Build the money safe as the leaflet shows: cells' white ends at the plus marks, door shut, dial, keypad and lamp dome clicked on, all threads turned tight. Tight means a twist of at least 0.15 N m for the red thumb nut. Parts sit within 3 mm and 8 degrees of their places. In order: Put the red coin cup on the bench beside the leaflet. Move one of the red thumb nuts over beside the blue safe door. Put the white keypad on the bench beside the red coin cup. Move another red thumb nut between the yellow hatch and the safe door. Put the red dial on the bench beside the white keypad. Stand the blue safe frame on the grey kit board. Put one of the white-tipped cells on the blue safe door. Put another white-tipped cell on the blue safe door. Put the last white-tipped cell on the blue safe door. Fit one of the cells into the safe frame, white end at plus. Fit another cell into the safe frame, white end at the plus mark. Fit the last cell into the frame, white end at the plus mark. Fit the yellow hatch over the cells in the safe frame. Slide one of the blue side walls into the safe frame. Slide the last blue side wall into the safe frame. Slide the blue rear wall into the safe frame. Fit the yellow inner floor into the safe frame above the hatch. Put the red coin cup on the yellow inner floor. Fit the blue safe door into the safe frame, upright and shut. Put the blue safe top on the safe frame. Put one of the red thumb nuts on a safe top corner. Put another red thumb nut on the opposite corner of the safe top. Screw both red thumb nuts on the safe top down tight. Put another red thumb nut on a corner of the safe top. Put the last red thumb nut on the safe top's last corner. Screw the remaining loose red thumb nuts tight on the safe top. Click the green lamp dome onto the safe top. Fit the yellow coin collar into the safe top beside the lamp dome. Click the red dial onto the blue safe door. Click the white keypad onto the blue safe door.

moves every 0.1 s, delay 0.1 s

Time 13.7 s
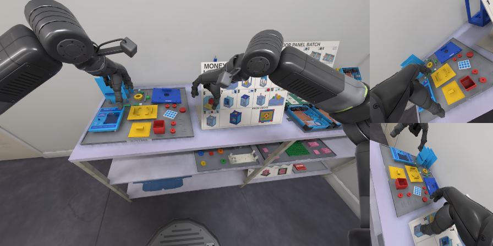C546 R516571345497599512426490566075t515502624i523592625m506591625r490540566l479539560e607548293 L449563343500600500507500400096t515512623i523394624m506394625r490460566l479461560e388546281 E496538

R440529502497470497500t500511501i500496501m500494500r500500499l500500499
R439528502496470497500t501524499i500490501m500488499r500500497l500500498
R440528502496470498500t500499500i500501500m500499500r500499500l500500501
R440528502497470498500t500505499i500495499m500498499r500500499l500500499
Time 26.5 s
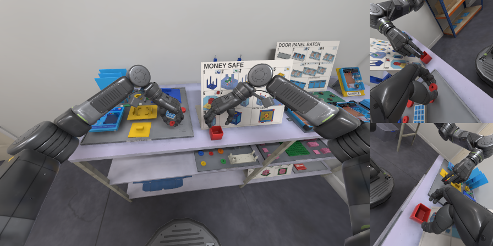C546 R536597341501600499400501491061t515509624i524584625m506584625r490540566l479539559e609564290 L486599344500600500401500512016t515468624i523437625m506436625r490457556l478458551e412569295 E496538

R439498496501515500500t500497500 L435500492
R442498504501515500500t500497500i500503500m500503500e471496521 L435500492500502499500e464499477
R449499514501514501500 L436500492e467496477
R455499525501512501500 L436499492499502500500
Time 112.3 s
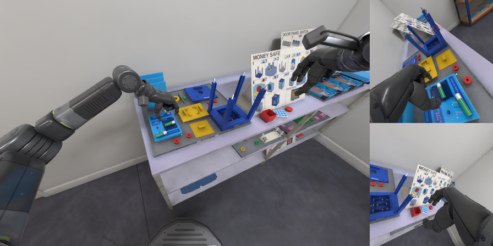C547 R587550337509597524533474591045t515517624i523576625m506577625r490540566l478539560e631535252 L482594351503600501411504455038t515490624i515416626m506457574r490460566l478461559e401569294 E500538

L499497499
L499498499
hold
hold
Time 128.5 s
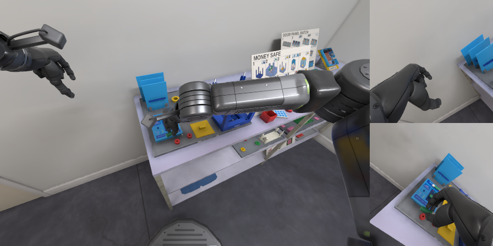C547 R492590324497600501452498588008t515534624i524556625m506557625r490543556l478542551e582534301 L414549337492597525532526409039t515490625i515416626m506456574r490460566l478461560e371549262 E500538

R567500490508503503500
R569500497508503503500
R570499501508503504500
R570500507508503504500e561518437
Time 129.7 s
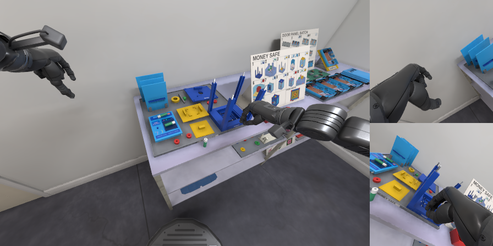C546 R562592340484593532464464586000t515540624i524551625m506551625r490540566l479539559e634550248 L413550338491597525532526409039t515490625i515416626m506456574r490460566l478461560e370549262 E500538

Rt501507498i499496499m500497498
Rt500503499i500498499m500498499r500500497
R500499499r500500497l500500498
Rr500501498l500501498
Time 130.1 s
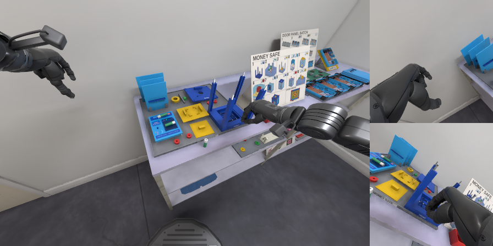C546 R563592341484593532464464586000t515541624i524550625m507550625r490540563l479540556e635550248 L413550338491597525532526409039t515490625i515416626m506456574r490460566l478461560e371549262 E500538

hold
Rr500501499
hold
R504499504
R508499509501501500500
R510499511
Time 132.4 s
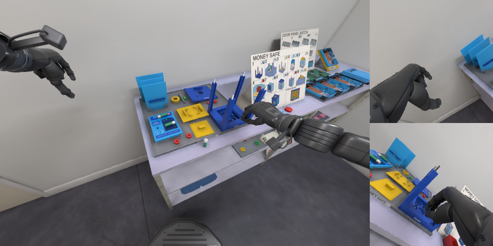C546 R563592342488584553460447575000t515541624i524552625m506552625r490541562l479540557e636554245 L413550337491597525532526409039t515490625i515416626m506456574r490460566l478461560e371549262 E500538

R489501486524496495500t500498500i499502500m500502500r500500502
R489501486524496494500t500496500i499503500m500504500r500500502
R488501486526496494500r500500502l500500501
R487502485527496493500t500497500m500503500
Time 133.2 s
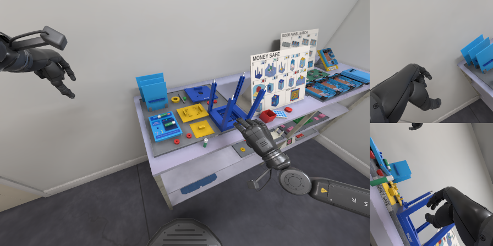C546 R553593332490532594441422520016t515531624i523562625m506562625r490541566l478539560e635567241 L413550338491597525532526409039t515490625i515416626m506456574r490460566l478461560e371549262 E500538

R479512480527488482500t500497500i500503500m500503500
R476516479526486477500t500497500i500503500m500503500
R474519478523484472500
R474521479518484469500t500497500i500503500m500502500
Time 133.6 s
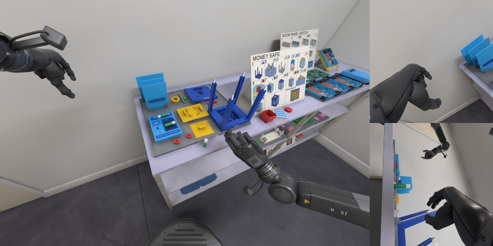C546 R544597324478502598423439484023t515528624i523566625m506566625r490541566l478539560e633573244 L413550338491597525532526409039t515490625i515416626m506456574r490460566l478461560e371549262 E500538

R473521480514484467500m500502500
R474522482512485467500t500497500i500502500m500502500
R476520487511487470500
R479519493508489476500
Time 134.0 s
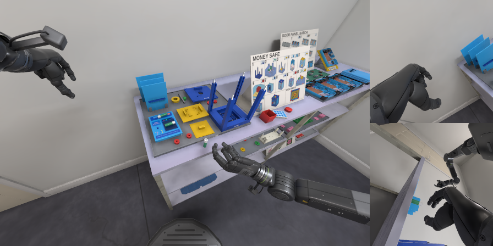C546 R533605316458497591411481458029t515525624i523569625m506569625r490541566l478539560e633573245 L413550338491597525532526409039t515490625i515416626m506456574r490460566l478461560e371549262 E500538

R482516504505493485500
R486512513
R489507515
R493502512
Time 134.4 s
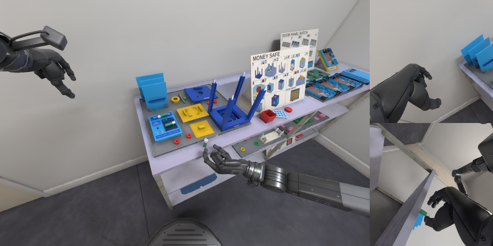C546 R526612318450500587413500450030t515524624i523569625m506569625r490541566l478539560e631575251 L413550338491597525532526409039t515490625i515416626m506456574r490460566l478461560e371549262 E500538

R496499507
hold
R499499500
R500499500
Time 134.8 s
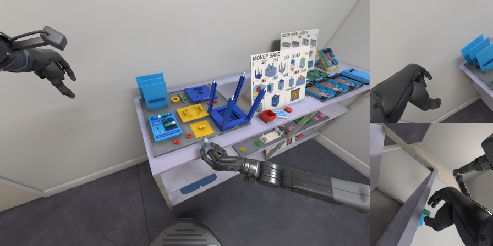C546 R525612321450500587413500450030t515524624i523569625m506569625r490541566l478539560e629576254 L413550338491597525532526409039t515490625i515416626m506456574r490460566l478461560e371549262 E500538

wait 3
R499499502t501501500
R497499506500500499500t501505500i500498500m500498500r500500499l501500498
R495499508t500501500i500501500m500500501r500499500l501500500
R496498507t500504500i500498500m500498500r500500499l501500499
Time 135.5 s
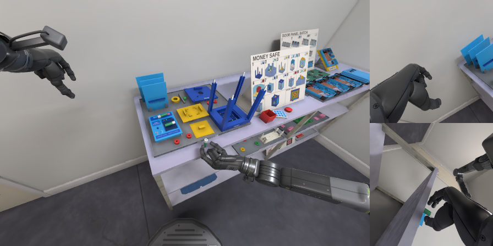C546 R524612322450500587413500450028t515525624i523569625m506569625r490541565l478539560e629577255 L413550338491597525532526409039t515490625i515416626m506456574r490460566l478461560e371549262 E500538

R498498504t500499500i500499500m500499500r500500501l500500501
Rt500503500m500498499l500500499
Rt500499500m500501500l500500501
R500499499t500501500i500498500m500498500
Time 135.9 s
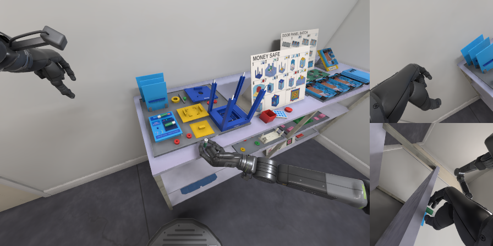C546 R523612325450500587413500450024t515528624i523567625m506567625r490540566l479539559e628577257 L413550338491597525532526409039t515490625i515416626m506456574r490460566l478461560e371549262 E500538

Rt500503500i500496500m500496500
Ri500496500
Ri500496500m500495500
Rt500503500i500496500m500496500
Ri500496500m500496500
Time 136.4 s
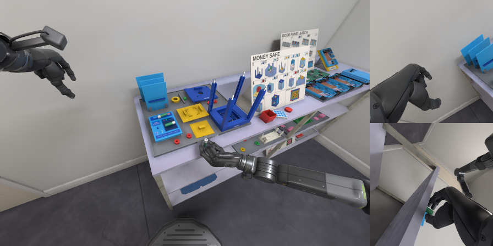C546 R523612325450500587413500450017t515531624i523563625m506563625r490540566l479539560e628577257 L413550338491597525532526409039t515490625i515416626m506456574r490460566l478461560e371549262 E500538

Rt500503500i500496500m500495500
Rt500498500i500495500m500495500
Rt499500500i500499500m500500499
Rt500506499i500499499m500499499r500500499l500500499
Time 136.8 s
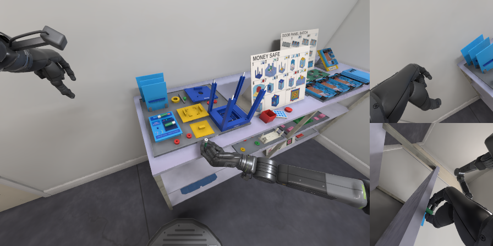C546 R523612325450500587413500450012t515530624i524558626m506557626r490540566l479539560e628577257 L413550338491597525532526409039t515490625i515416626m506456574r490460566l478461560e371549262 E500538

Rt501512497i499499499m500499499r500500497l500500497
Ri499498499m500497499l501500497
Ri499495499m499495498r500500497
Rr500500497l501501497
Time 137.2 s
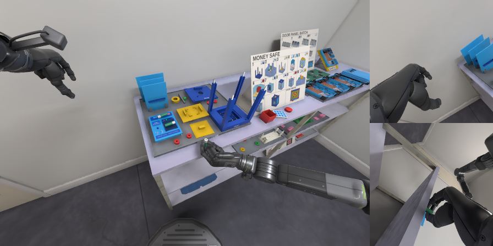C546 R523612325450500587413500450010t515534624i523559625m507559625r490540564l479539557e628577257 L413550338491597525532526409039t515490625i515416626m506456574r490460566l478461560e371549262 E500538

hold
Rm500495498r500500497l500500498
R500498500r500500497l500500498
R500495500
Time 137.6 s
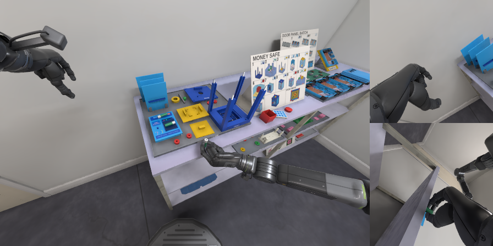C546 R523612325450500587413500450010t515534624i523559626m506558625r490540561l479540555e628577257 L413550338491597525532526409039t515490625i515416626m506456574r490460566l478461560e371549262 E500538

R500491500r500501497l500501498
R498487503
R496484508
R493485515r499501499l500501499
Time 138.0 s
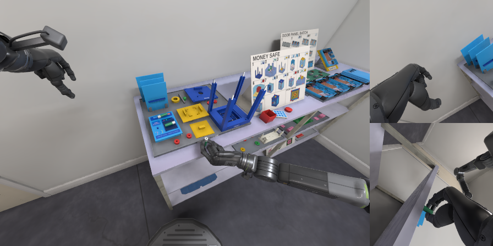C546 R523609325450501587413500450010t515534624i523559626m506558625r490541557l479541552e628576257 L413550338491597525532526409039t515490625i515416626m506456574r490460566l478461560e371549262 E500538

R492488520
R492491520
R494492516t500508498r500502499
R496494509
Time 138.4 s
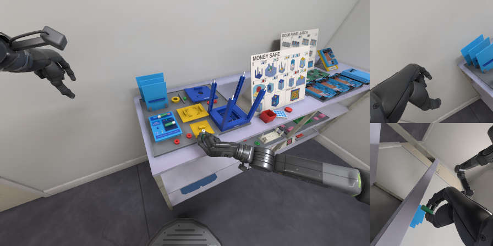C546 R520605332450500587413500450010t515534624i523559626m506558625r490542556l478542551e626575263 L413550338491597525532526409039t515490625i515416626m506456574r490460566l478461560e371549262 E500538

R498497504
hold
R501499500
hold
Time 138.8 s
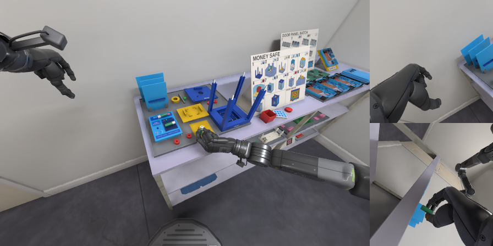C546 R519604335450500587413500450010t515533624i523558626m506558625r490543556l478542551e625574265 L413550337491597525532526409039t515490625i515416626m506456574r490460566l478461560e371549262 E500538

hold
hold
R515499499497505508500e505511484
R530500499493511517500
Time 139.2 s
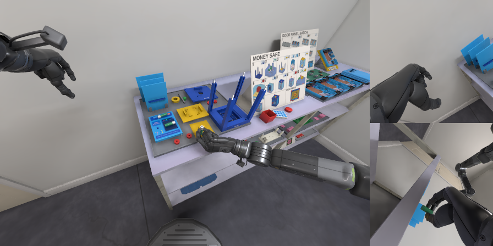C546 R520603335452500588412497452010t515533624i523558626m506558625r490543556l478542551e625575263 L413550338492597525532526409039t515490625i515416626m506456574r490460566l478461560e371549262 E500538

R541502499491514522500
R541500500492515522500
R541500501492516521500
R539500502491516521500
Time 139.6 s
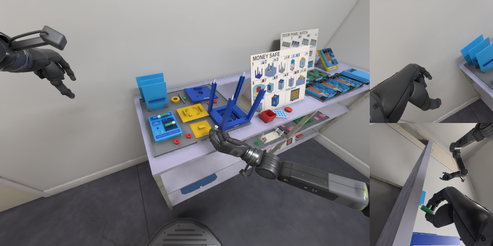C546 R534604336467500595410470469010t515533624i523558626m506558625r490543556l478542551e628580254 L413550338491597525532526409039t515490625i515416626m506456574r490460566l478461560e371549262 E500538

R538499503489516520500
R536498505487516519500
R531496507484516518500
R527495509483516516500
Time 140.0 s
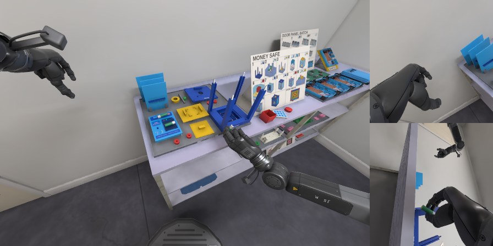C546 R550604338487509599417444495010t515533624i523558626m506558625r490543556l478542551e631580246 L413550338491597525532526409039t515490625i515416626m506456574r490460566l478461560e371549262 E500538

R523494512481515514500
R522493513479514513500
R520491514477513513500
R518491513476512512500
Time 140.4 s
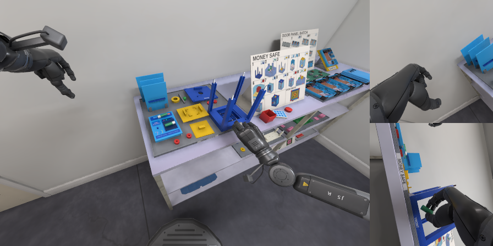C546 R560603342502534594432432527010t515533624i523558626m506558625r490543556l478542551e632577243 L413550338491597525532526409039t515490625i515416626m506456574r490460566l478461560e371549262 E500538

R515490511475511512500
R512488508475509513500
R508486505475506513500e504475506
R506486503475504512500
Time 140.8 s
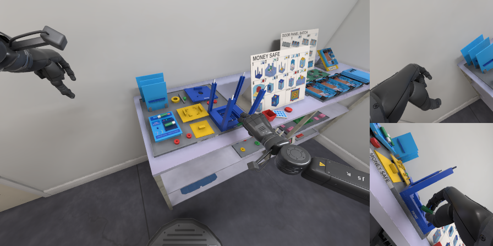C546 R566600346506564577449436557010t515533624i523558626m506558625r490543556l478542551e634570244 L413550338491597525532526409039t515490625i515416626m506456574r490460566l478461560e371549262 E500538

R504485501475502512500
R502485499476501513500
R500485497478500512500
R499486497480500511500
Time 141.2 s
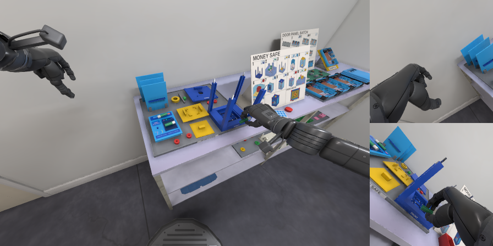C546 R567596346495585553460450577010t515533624i523558626m506558625r490543556l478542551e635562246 L413550337491597525532526409039t515490625i515416626m506456574r490460566l478461560e371549262 E500538

R499489498484499509500
R499493498489499506500
R499496498
R499497499498500501500
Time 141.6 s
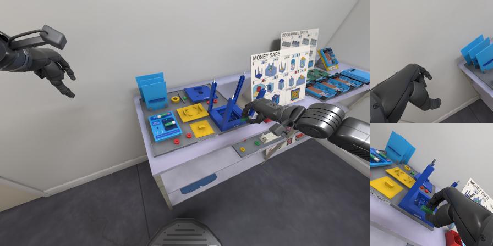C546 R566592344486592535463462585010t515533624i523558626m506558625r490543556l478542551e634558248 L413550337491597525532526409039t515490625i515416626m506456574r490460566l478461560e371549262 E500538

R500498499
R500499499
hold
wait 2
R495503513500500499500
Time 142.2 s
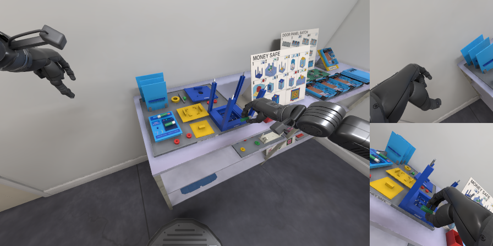C546 R566592344485593534464463585010t515533624i523558626m506558625r490543556l478542551e634558249 L413550337491597525532526409039t515490625i515416626m506456574r490460566l478461560e371549262 E500538

R489506527
R486509536501500498500
R486509536e484507535
R486508535501501498500
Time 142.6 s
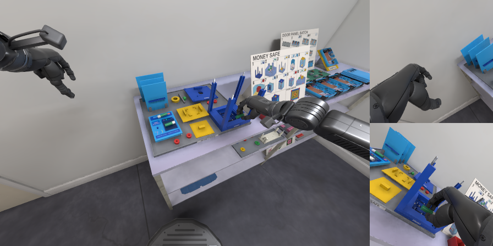C546 R563595353486593534463463585010t515533624i523558626m506558625r490543556l478542551e631561257 L413550337491597525532526409039t515490625i515416626m506456574r490460566l478461560e371549262 E500538

R486507535
R487509533502500498500
R489512529502500497500
R492517522503500495500
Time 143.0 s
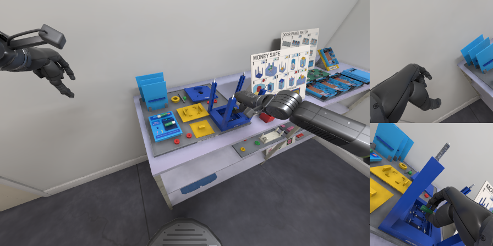C547 R558598367489593535462463585010t515533624i523558626m506558625r490543556l478542551e624563270 L413549337491597525532526409039t515490625i515416626m506456574r490460566l478461560e371549262 E500538

R494520514503501494500
R497519508
R499514504501500498500
R500509502t502509498i499495498m500497499
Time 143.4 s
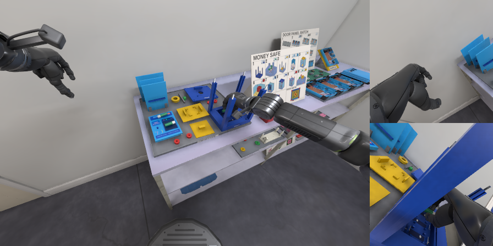C547 R555606374495592538461463584010t515533624i523558626m506558625r490543556l478542551e619568276 L413549337491597525532526409039t515490625i515416626m506456574r490460566l478461560e371549262 E500538

R500506500
R500502500
R499500499
R497499499
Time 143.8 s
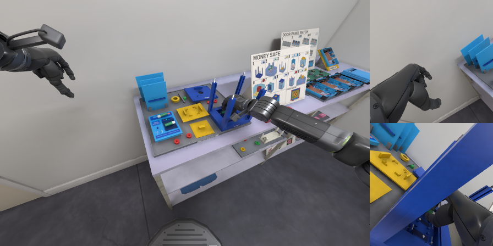C547 R555609375495592538460463584010t516533624i523558625m506558625r490543556l478542551e618569276 L413549337491597525532526409039t515490625i515416626m506456574r490460566l478461560e371549262 E500538

R496499498
R498499498499500503500
R501500499498500507500
R502501499497500509500
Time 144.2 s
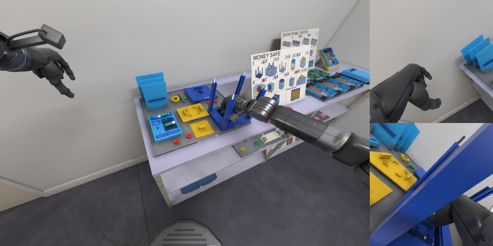C547 R554609374494592538460463584010t515533624i523558625m506558625r490543556l478542551e618569276 L413549337491597525532526409039t515490625i515416626m506456574r490460566l478461560e371549262 E500538

R502501500497500508500
hold
R501500500
hold
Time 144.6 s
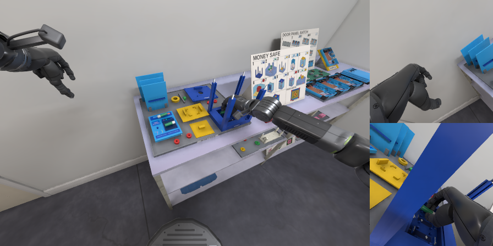C546 R554609375485593535464462585010t516533624i523558625m506558625r490543556l478542551e619570276 L413549337491597525532526409039t515490625i515416626m506456574r490460566l478461560e371549262 E500538

hold
Rt500505498i500498499m500499499
Rt499500500i500500501m500501500
Rt500499500i500501500
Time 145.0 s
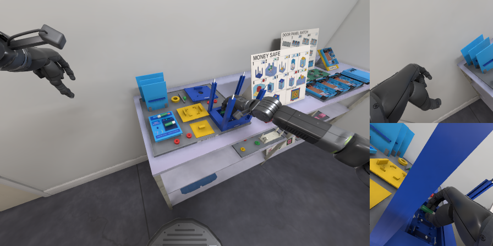C546 R554609375485593535464462585010t516533625i523558625m506558625r490543556l478542551e619569276 L413549337491597525532526409039t515490625i515416626m506456574r490460566l478461560e371549262 E500538

Rt500499500i500502500m500502500
Rt500498500i500502499m500503500
hold
Rt500498500m500503501
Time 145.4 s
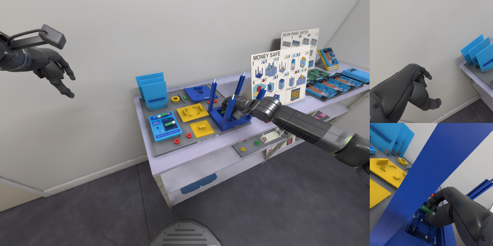C546 R554610375485593535464462585012t516532624i523560625m506558624r490543556l478542551e619569276 L413549337491597525532526409039t515490625i515416626m506456574r490460566l478461560e371549262 E500538

Rt500497500
R501494497i500502501m500504502
R503483494499500501500e505489497
R505472487t500499500m500503501e510484491
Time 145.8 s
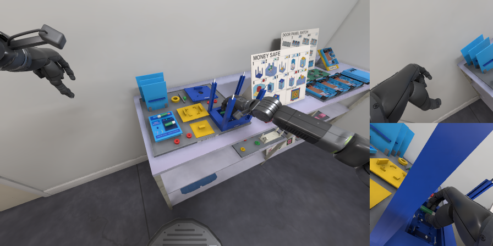C547 R554609374485593534464463586015t516530624i523561625m506560625r490543556l478542551e619569275 L413549337491597525532526409039t515490625i515416626m506456574r490460566l478461560e371549262 E500538

R508468478t500501500r500500503l500498504e515483484
R512472469t500502500m500500499r500498506l500499503
R516480462r500497507l501498506
R517485458m500499500r500499504l501499504
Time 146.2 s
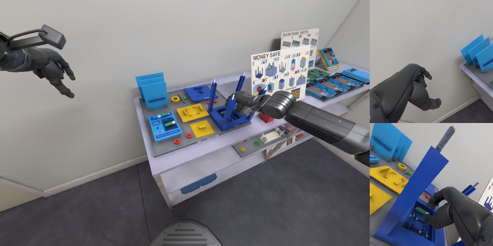C547 R557599367485593534464463586017t516530624i523562626m506563625r490543559l478540554e624564270 L413550337492597525532526409039t515490625i515416626m506456574r490460566l478461560e371549262 E500538

R518488456t499501500r500500502l501499504
R516489459r500500502l500500502
R513491466r500499503
R509494476r500500502l500500501
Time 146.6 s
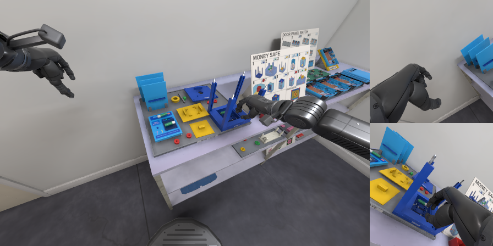C546 R564594351485593534465462586016t515532624i523562626m506562625r490541564l479539559e632560255 L413549337491597525532526409039t515490625i515416626m506456574r490460566l478461560e371549262 E500538

R505496486r500499501
R502497493
R501498498500500500500
hold
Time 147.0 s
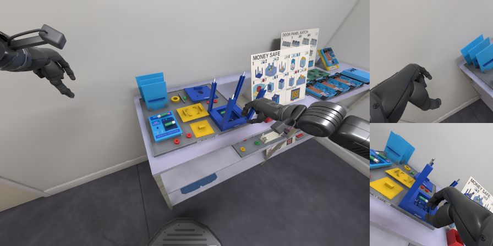C546 R566592344484593534465463586015t515532624i523562626m506562625r490540566l479539559e635558248 L413549337491597525532526409039t515490625i515416626m506456574r490460566l478461560e371549262 E500538

hold
hold
R489478488499500499500t500498500i500502500m500502500
R479458478497499499500t500497500m500503500
R470446472496499498500t500497500i500503500m500504500
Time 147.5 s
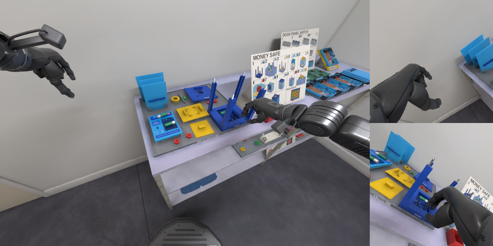C547 R565590343485593533465463586016t515531624i523562626m506562625r490540566l479539560e634558248 L413549337491597525532526409039t515490625i515416626m506456574r490460566l478461560e371549262 E500538

R467451473495499498500m500502500e493484521
R461460477495499497500t500498500i500502500m500502500
R454470481494499496500
R445483486492498496500
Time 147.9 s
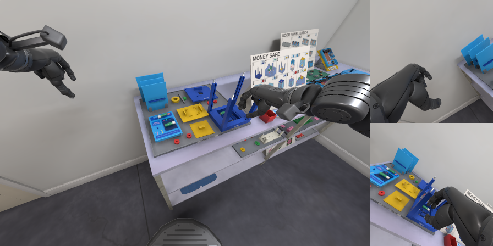C546 R553572334487595528463469587022t515528624i523565626m506566625r490540566l479539560e632553256 L413550338491597525532526409039t515490625i515416626m506456574r490460566l478461560e371549262 E500538

R438490491491498496500
R434496496491498496500e450482564
R433498501491498495500e442479560
R434498507491498495500
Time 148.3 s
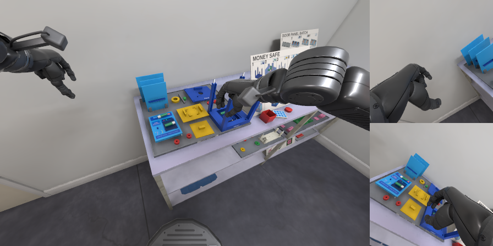C546 R530567329492598517459481589024t515527624i523566626m506567625r490540566l479539560e618547279 L413550338491597525532526409039t515490625i515416626m506456574r490460566l478461560e371549262 E500538

R435500512491498495500
R439506517492498496500
R445514521493499497500
R454525525494499497500
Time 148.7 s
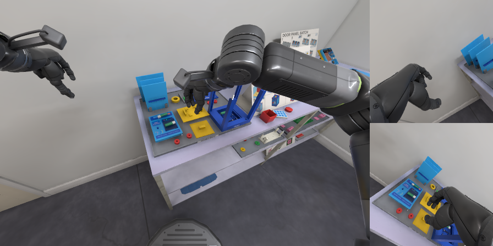C546 R505568333498600504456496590024t515527624i523566626m506567625r490540566l479539560e593541298 L413550337491597525532526409039t515490625i515416626m506456574r490460566l478461560e371549262 E500538

R462535527495499498500e458513516
R469544530496499499500e464519512
R474547530498499499500e469523509
R482544523499499499500e476523506
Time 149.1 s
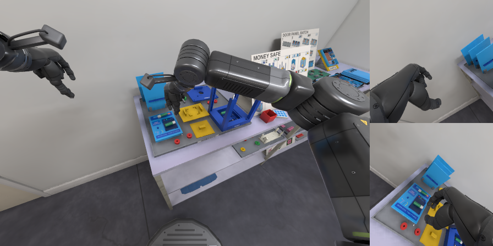C546 R488583345503600495455506589024t515527624i523566626m506567625r490540566l479539560e572547306 L414550337491597525532526409039t515490625i515416626m506456574r490460566l478461560e371549262 E500538

R489535515e485519503
R497521507500500501500
R500510502
R502504500
